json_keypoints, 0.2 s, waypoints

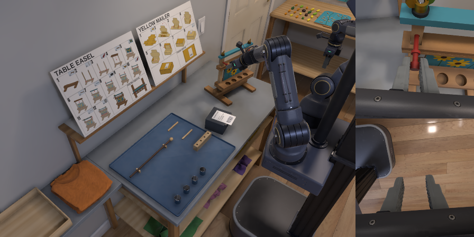R 124 -468 283, 0 0 -100, -1 -100 0, 32. L 551 -156 260, 72 -17 -67, -23 -97 0, 13. Base. Camera -70 1116 1159, 45 -57 -69, -79 -62 0
{"right": {"points": [123.5, -467.3, 403.0, 123.7, -441.8, 282.9, 123.4, -493.7, 283.1]}, "left": {"points": [464.6, -135.5, 340.8, 547.1, -172.0, 260.0, 554.8, -139.7, 260.0]}, "base": [0.0, 0.0, 0.000]}

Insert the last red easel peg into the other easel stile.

{"right": {"points": [123.3, -467.3, 403.0, 123.4, -441.8, 282.9, 123.2, -493.7, 283.2]}, "left": {"points": [474.9, -136.5, 340.5, 557.8, -172.9, 260.2, 565.2, -143.2, 260.2]}}
